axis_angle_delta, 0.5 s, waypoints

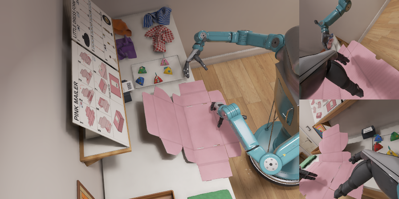R 564 -293 889, -19 88 -44, 98 12 -18, 96, tips 15 -10 124, 21 103 125, 4 104 125. L 522 4 844, 22 1 -98, 0 100 1, 93, tips 15 7 124, 21 -101 125, 4 -101 125. Base. Camera 820 822 2213, 3 -59 -80, -98 12 -12

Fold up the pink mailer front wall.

right position: -6.0 2.7 -2.3; rotation: -0.11 -0.99 -0.03 34.7; gripper: 5.4; thumb: 0.0 2.2 0.1; index: 0.0 -2.2 0.0; middle: 0.0 -2.4 0.0
left position: 9.4 1.9 -3.9; rotation: -0.08 1.00 0.03 5.6; gripper: 9.6; thumb: 0.0 0.2 -0.1; index: 0.0 -0.1 0.0; middle: 0.0 -0.1 0.0
